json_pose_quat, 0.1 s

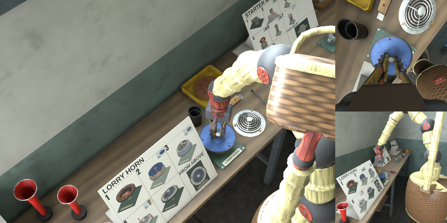R 512 105 99, 0 0 -100, -60 -80 0, 17. Base. Camera -312 505 1552, 56 -14 -82, -34 -94 -7
{"arm": {"position": [0.512, 0.105, 0.099], "rotation": [0.001, -0.948, 0.319, -0.002], "gripper": 0.017}, "base": [0.000, 0.000, 0.000]}

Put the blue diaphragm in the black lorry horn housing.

{"arm": {"position": [0.513, 0.105, 0.097], "gripper": 0.032}}
